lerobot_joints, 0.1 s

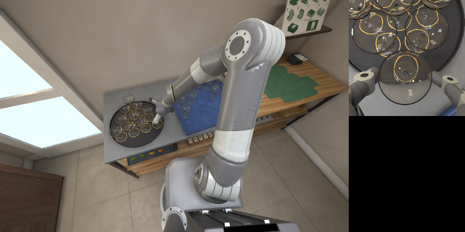R joints 16 32 39 127 -1 14 31, 497 243 135, 14 40 -91, 94 -35 -1, 82, tips 0 -57 176, 30 105 172, 0 49 178, -30 101 174. Torso joints 863. Camera 10 153 859, 55 -3 -84, -5 -100 0
{"j1.pos": 16.2, "j2.pos": 32.4, "j3.pos": 39.1, "j4.pos": 127.0, "j5.pos": -1.0, "j6.pos": 13.5, "j7.pos": 30.6, "grip.pos": 54, "thumb_x.pos": 0.0, "thumb_y.pos": -56.7, "thumb_z.pos": 176.0, "index_x.pos": 30.3, "index_y.pos": 104.9, "index_z.pos": 171.9, "middle_x.pos": 0.0, "middle_y.pos": 48.7, "middle_z.pos": 178.0, "ring_x.pos": -30.3, "ring_y.pos": 100.6, "ring_z.pos": 173.6, "t1.pos": 862.7}

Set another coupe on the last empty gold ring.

{"j1.pos": 15.6, "j2.pos": 32.6, "j3.pos": 38.6, "j4.pos": 127.1, "j5.pos": -0.9, "j6.pos": 12.5, "j7.pos": 31.0, "grip.pos": 44, "thumb_x.pos": 0.0, "thumb_y.pos": -51.6, "thumb_z.pos": 176.0, "index_x.pos": 30.3, "index_y.pos": 104.8, "index_z.pos": 172.0, "middle_x.pos": 0.0, "middle_y.pos": 41.4, "middle_z.pos": 177.8, "ring_x.pos": -30.3, "ring_y.pos": 100.3, "ring_z.pos": 173.8, "t1.pos": 862.8}
